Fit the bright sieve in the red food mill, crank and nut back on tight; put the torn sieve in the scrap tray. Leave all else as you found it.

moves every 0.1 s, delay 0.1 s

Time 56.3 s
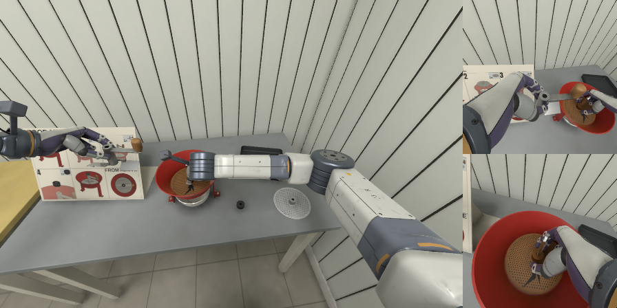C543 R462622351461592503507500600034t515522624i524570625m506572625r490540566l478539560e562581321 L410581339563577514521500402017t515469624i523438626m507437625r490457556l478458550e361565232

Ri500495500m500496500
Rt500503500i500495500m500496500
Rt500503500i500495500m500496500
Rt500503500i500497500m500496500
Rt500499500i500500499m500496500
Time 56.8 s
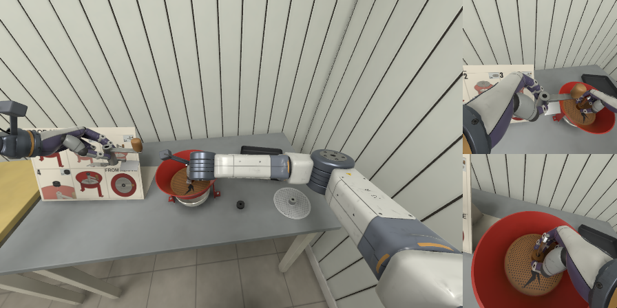C543 R462622351461592503507500600024t515526624i524563626m506565625r490540566l478539560e562580321 L410581339563577514521500402017t515469624i523438626m507437625r490457556l478458550e360565232

Ri500498499m500501500
Rt500508499i499494499m500497499r500500499l501500499
Rt501515496i498491498m500494497r500500497l501500497
Rt500510498i499494498m500496498
Rt501510498i499493498m500496499r500500497l501500497
Rt501512497i499492497m500495498r500500497l501501497
Rt501514496i498491497m500494498
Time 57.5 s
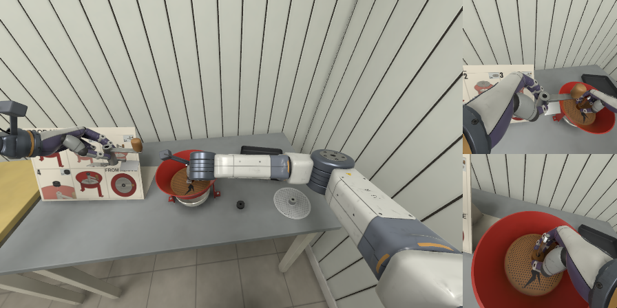C543 R462622351461592503507500600021t515527624i524562625m506564625r490540563l479539557e562580321 L410581339563577514521500402017t515469624i523438626m507437625r490457556l478458550e361565232

Rt501515496i498490497m500493498r500500497l500500498
Rr500500497l500500498
Rt501516496l500500498
Rr500501498l500501498
Ri498489497m499493497r500501498
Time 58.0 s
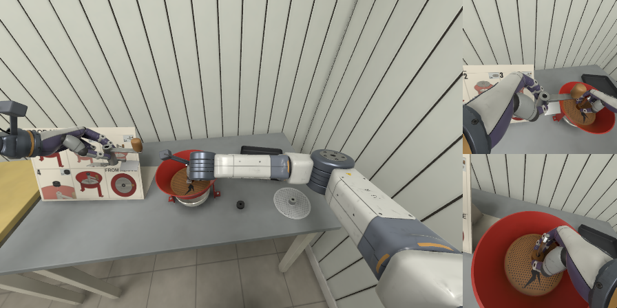C543 R462622351461592503507500600021t515527624i524562625m506563625r490540559l479540553e562580321 L410581339563577514521500402017t515469624i523438626m507437625r490457556l478458550e360565232

Rt502517495l500501499
Rm500492497r500501499l500501499
R500495500t502518495
R500487499i498489496r499501499l500501499 Lt503473489
R500476499t502519494i498488496r499501499
R500468499t502520494m499491497r499502499e499482505
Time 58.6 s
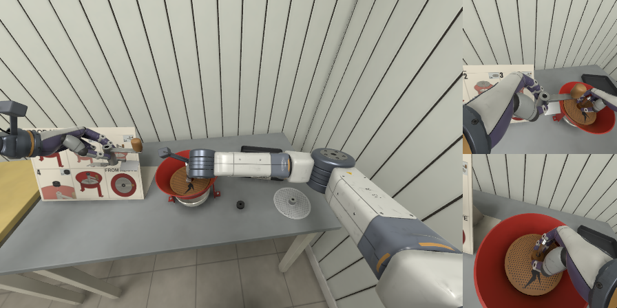C543 R462619351461592503507500600020t515528624i524562626m506563625r490542556l478542551e562580321 L410581339563577514521500402017t515469624i523438626m507437625r490457556l478458550e360565232

R500462499e499478506
R500461500m499491496e498479505
R500461500e498481504
R500460500e497479504
R504462501500501500500e500481503
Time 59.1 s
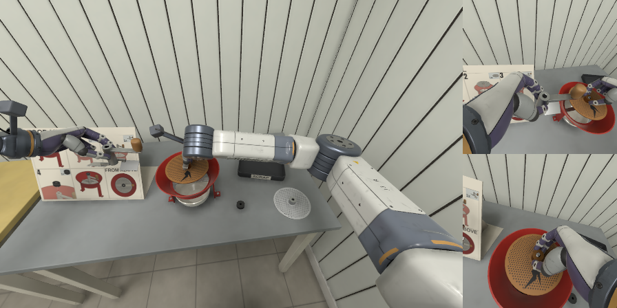C543 R462601351461592503507500600020t514528624i524562626m505563625r490543556l478542550e562571324 L410581339563577514521500402017t515469624i523438626m507437625r490457556l478458550e361565232

R510466505500503500500e504483502
R521475512500506500500e513485501
R534489520500509500500 Le500501500
R544500527500512500500
R549504529500513500500
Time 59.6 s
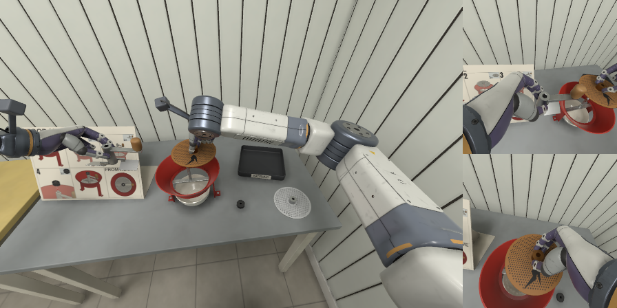C543 R471589357462592506516500599020t515528624i524561626m505563625r490543556l478542550e566562325 L410580339563576514521500402017t515469624i523438626m507437625r490457556l478458550e361566232

R549506528500513500500
R549505528500513500500
R548507529500513500500
R548510529500513500500e527502491
R546516527500512500500
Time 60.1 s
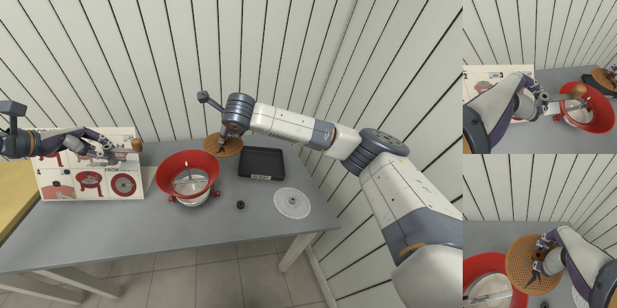C543 R495592372464592514537500593020t515528624i524561626m505563625r490543556l478542550e581565321 L410581339563577514521500402017t515469624i523438626m507437625r490457556l478458550e361565232

R545522526500511500500t503520494i498487495
R541529524500509500500
R539534523501508500500
R536538521501506499500e515513490
R535541520500506499500e514512490
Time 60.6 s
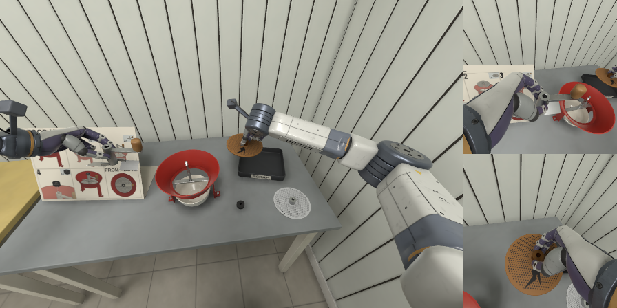C543 R516605384466592520552500585020t514527624i524561625m505563625r490543556l478542550e592570316 L410581339563577514521500402017t515469624i523438626m507437625r490457556l478458550e360565232

R533541519500505500500
R533541519500505500500
R533540518500505500500
R532539518500505500500
R526533515501505500500
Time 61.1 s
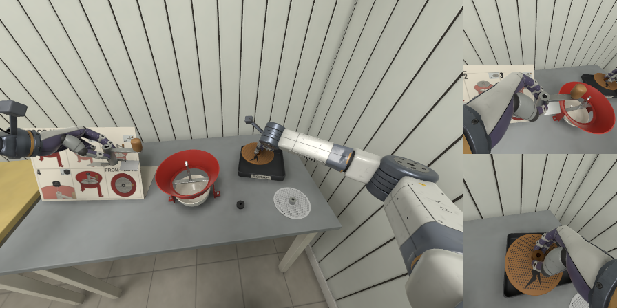C543 R532626394469592522559501581020t514527624i524561625m505563625r490543556l478542550e598577311 L410581339563577514521500402017t515469624i523438626m507437625r490457556l478458550e360565232

R519523511e501506497
R511513506501502500500
R505505502
hold
Rt504521493m501492497
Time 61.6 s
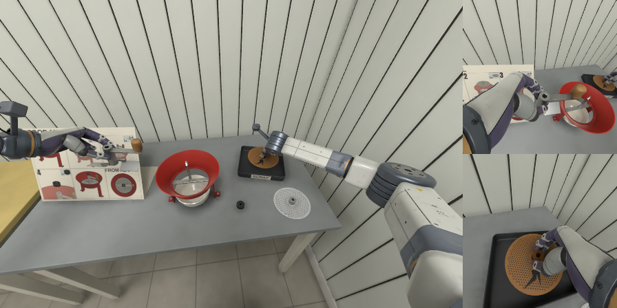C543 R539635399469592525563500578020t514527624i524561625m505563625r490543556l478542550e598581310 L410581339563577514521500402017t515469624i523438626m507437625r490457556l478458550e360565232

hold
R500501500
R499506501
R498513501
R497522501
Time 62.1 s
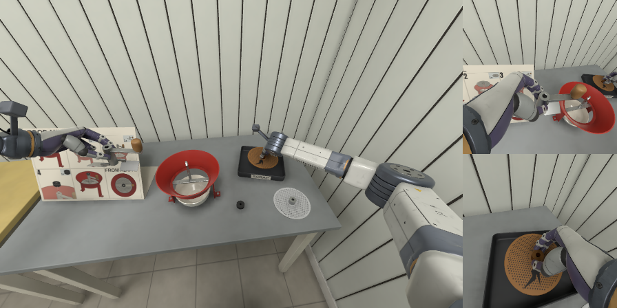C543 R539636399470592525563500578020t515527624i524561625m507563625r490543556l478542550e598581310 L410581339563577514521500402017t515469624i523438626m507437625r490457556l478458550e360565232

R497526502
R497523501
R498516501
R499511500
R500509499
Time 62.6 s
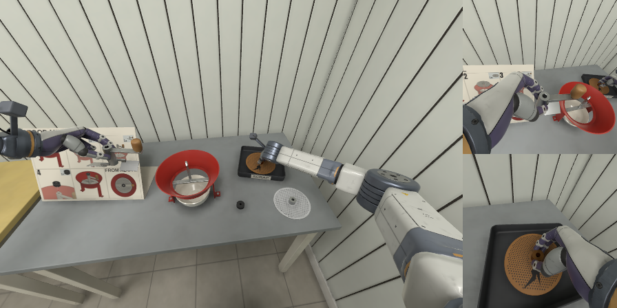C543 R538647399470592525563500578020t515527624i524561625m507563625r490543556l478542550e594586309 L410581339563577514521500402017t515469624i523438626m507437625r490457556l478458550e360565232

R500505500
hold
hold
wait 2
Re498512496
Re496523491
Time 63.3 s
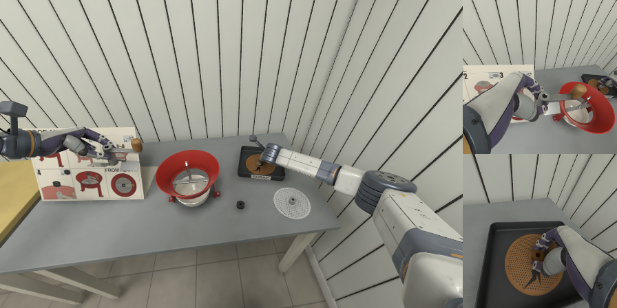C543 R538648400470592525563500578020t515527624i524561625m507563625r490543556l478542550e594588309 L410581339563577514521500402017t515469624i523438626m507437625r490457556l478458550e361565232

Re494529488
Re492527488
Re490527487
Re487527487
Re485527487
